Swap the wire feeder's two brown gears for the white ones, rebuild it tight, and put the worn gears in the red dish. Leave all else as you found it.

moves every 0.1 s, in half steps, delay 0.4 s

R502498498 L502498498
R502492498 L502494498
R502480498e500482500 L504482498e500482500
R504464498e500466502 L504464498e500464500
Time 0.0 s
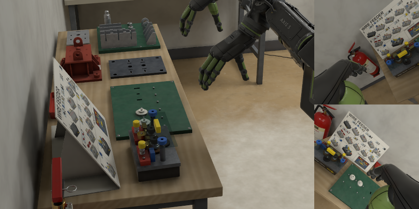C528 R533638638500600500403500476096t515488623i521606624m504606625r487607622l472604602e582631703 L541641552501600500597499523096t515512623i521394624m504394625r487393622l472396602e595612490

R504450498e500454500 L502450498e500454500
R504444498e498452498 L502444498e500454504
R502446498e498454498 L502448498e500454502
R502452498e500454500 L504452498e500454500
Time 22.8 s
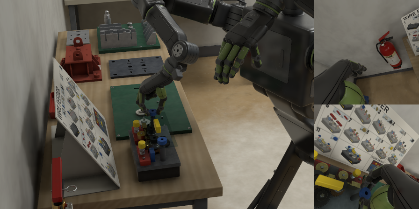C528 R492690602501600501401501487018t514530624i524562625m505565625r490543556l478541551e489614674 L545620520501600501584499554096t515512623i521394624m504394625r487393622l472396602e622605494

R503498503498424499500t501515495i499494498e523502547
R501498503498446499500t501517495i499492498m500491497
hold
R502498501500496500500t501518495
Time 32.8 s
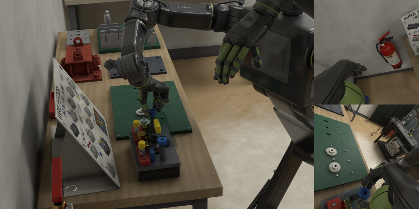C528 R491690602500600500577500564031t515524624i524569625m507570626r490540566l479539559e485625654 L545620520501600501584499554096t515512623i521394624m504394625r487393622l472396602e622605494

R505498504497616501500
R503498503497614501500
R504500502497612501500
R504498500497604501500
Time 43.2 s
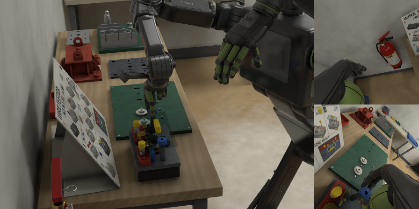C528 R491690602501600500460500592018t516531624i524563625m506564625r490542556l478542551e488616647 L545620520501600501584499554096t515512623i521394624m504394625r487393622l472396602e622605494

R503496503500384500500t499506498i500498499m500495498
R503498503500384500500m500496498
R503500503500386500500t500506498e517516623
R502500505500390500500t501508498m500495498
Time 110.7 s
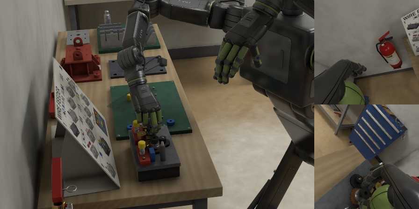C528 R491697588501600500554499416018t516531624i524563625m506565625r490541565l479539560e487627678 L545620520501600501584499554096t515512623i521394624m504394625r487393622l472396602e622605494

R500498500500382500500t500519493m500489496l500500498
R500498500502382501500t499518494i499490497m500490497r500500497l500500498
R500496500501384503500t499516495i499491497m500491497l500500498e512496401
R500496500501384503500t499514495i499492498m499492497r500501497l500501498
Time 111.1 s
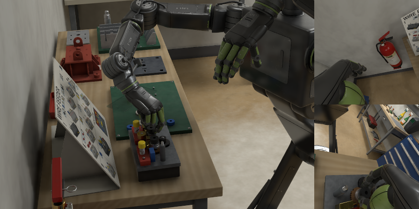C528 R490697588500600499597499475016t517532624i523562625m506564625r490541561l479539556e484632661 L545620520501600501584499554096t515512623i521394624m504394625r487393622l472396602e622605494

R500498500501382503500t498512496i499494498m499494497l500501498e521472422
R500498500501380503500t498511497i499495499m500495498r500501498l500501498
R500496500501382503500t498510497r500501498
R500496500501382503500t498512496i499494498m500494497l500501499
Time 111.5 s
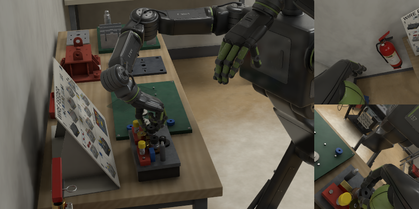C528 R490697588501600499582500557017t517531624i524562625m506564625r490541558l479540553e486632641 L545620520501600501584499554096t515512623i521394624m504394625r487393622l472396602e622605494

R500498500501382503500m500494498r499501499
R502498501499382502500t498511497r499501500
R502496501499382502500t499513496i499494498m500493497
R502496501499382502500t500515496i499493498m500492497r500501500
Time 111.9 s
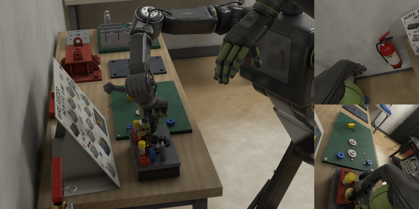C528 R490697588501600500509500600017t516531624i524562625m506564625r490542556l478541551e489626633 L545620520501600501584499554096t515512623i521394624m504394625r487393622l472396602e622605494

R502496501499382502500t500515495i499492498m499491497
R502496501500382500500t500516495e493468560
R502498501500382500500t500515495i499493498
R503498503500384500500t500513496i499495498m500493497
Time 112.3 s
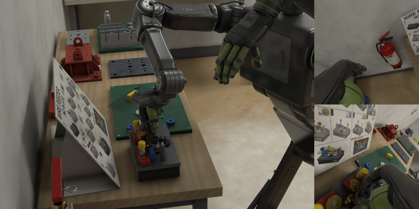C528 R490697587501600500430501571017t515531624i524562625m506565625r490543556l478542551e489621637 L545620520501600501584499554096t515512623i521394624m504394625r487393622l472396602e622605494

R503498503500384500500t500512497i499496499m501494498
R501498503500384500500t500510497e502494612
R502498505500386500500m500495498
R502498505498396499500t500510497i500497499
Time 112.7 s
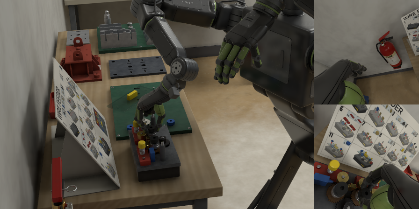C528 R491697587501600501400501492017t515531624i524561625m505564625r490543556l478542551e487616653 L545620520501600501584499554096t515512623i521394624m504394625r487393622l472396602e622605494

R500498504498408499500t499508498m500496499e516488555
R501498503498426499500
R499498502498460499500t499509498m500495498
hold
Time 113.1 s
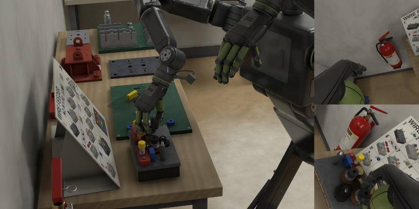C528 R492697588501600501438501421017t515531624i524562625m506564625r490543556l478542551e489615674 L545620520501600501584499554096t515512623i521394624m504394625r487393622l472396602e622605494

R500498500500498500500
Rt499508498m500496499
Rt499507498i499498499
R499498502500504500500t500505499m500498499
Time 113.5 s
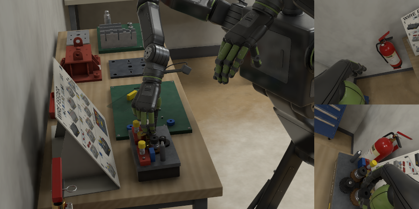C528 R492697588501600500469500405018t515530624i524561625m506564625r490543556l478542551e491611678 L545620520501600501584499554096t515512623i521394624m504394625r487393622l472396602e622605494

R499498502500510500500t500501500i500499500m500499500
R502500501500526500500t500499500i500501500m500501500e491530505
R502500501500558500500t500497500i500504500m500503500e484556497
R499500502500588500500t500496500i500505500m500505500
R500498500500604500500
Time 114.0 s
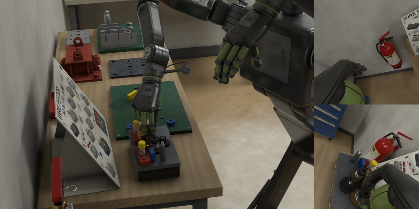C528 R492697588501600500467501405018t516530624i524562625m506564625r490543556l478542551e490612678 L545620520501600501584499554096t515512623i521394624m504394625r487393622l472396602e622605494

R502496496499612502500i500502500m500501500
R502498496499616502500i500503500r500498503l500499501
R501498498502616501500r500497504l501498505e501500383
R502498501503616499500r500498506l500499504e511494389
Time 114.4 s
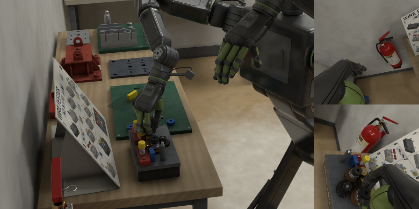C528 R491697588502600500427501432026t515526625i524566625m506568625r490543556l478542551e487620671 L545620520501600501584499554096t515512623i521394624m504394625r487393622l472396602e622605494

R501498503502616501500m500501500l500499503
R500500504502616501500m500502500l500500502e518500418
R498500506500616500500m500503500r500500502
R498496504498616499500r500500502l501500502
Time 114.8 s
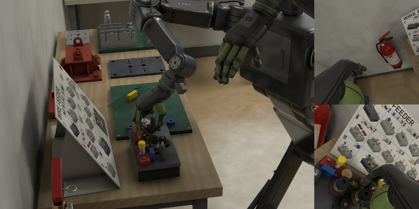C528 R490697587501600499400501509029t515525625i524569625m506568625r490541559l478540554e487620648 L545620520501600501584499554096t515512623i521394624m504394625r487393622l472396602e622605494

R500498504498616499500r500500502
R500498504500614500500r500500502l500500502
R500500504500614500500m500499500r500500502l500500502
R500500504498614499500
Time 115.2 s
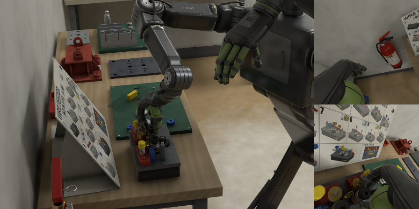C528 R490697587500600500443501582030t515525625i524569625m506570625r490540563l478540557e489624635 L545620520501600501584499554096t515512623i521394624m504394625r487393622l472396602e622605494

R499498506498616499500
R499498506498616499500
R501500507500614500500
R502500505500614500500
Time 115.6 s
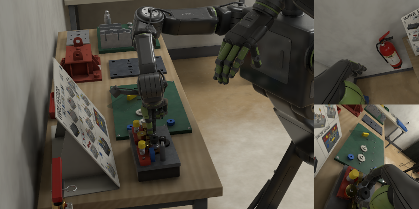C528 R490697587500600500524500597030t515525625i524569625m506569625r490540566l478539559e489630634 L545620520501600501584499554096t515512623i521394624m504394625r487393622l472396602e622605494

R502498505497614501500e486498583
R502498505497614501500
R503498503497616501500
R504498502497616501500
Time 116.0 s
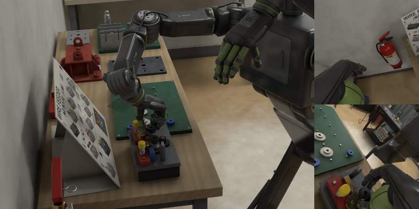C528 R490697588500600500589500545030t515525625i524569625m506569625r490540566l478539560e485634646 L545620520501600501584499554096t515512623i521394624m504394625r487393622l472396602e622605494

R504498502497614501500
R506498502497606501500
R504498502497594501500e517464562
R504496500496576500500
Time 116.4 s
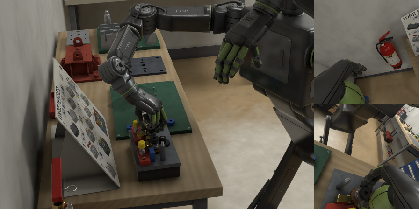C528 R490697588500600500593500462030t515525625i524569625m506569625r490540566l478539560e485632667 L545620520501600501584499554096t515512623i521394624m504394625r487393622l472396602e622605494

R504496500496542500500
hold
R502498501500500500500
hold
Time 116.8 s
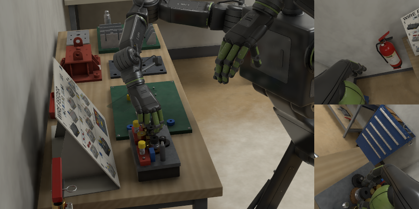C528 R491697588500600500542500409030t515525625i524569625m506569625r490540566l478539560e488625681 L545620520501600501584499554096t515512623i521394624m504394625r487393622l472396602e622605494

hold
hold
hold
hold
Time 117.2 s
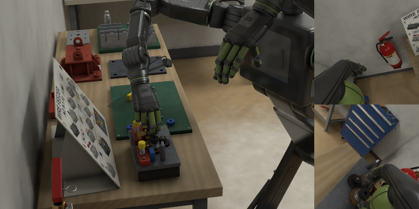C528 R491696588501600499532499405030t515525625i524569625m506569625r490540566l478539560e488625681 L545620520501600501584499554096t515512623i521394624m504394625r487393622l472396602e622605494

hold
R502500501502496501500t500506500i500496500m500496500
R502498501502492501500
R502498501500482500500i500496500m500496500
R501498503500470500500t500504499i499499500m500499500
R501498503500450500500t501516494i499494498m500494497r500500498l501500498
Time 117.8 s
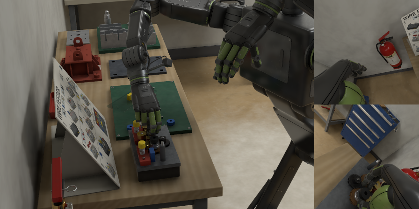C528 R491697588500600500533500406028t515526625i524568625m506568625r490540566l478539560e488625681 L545620520501600501584499554096t515512623i521394624m504394625r487393622l472396602e622605494

R501498503500432500500t502527489i498489496m500488494r500500497
R500498500500408500500t502526489i498488496m499487494l501500497
R501496498502392501500t501526489i498488496m499486494r500500497
R503496499500384500500t501527488i498487496m499485494r500500497l501500498
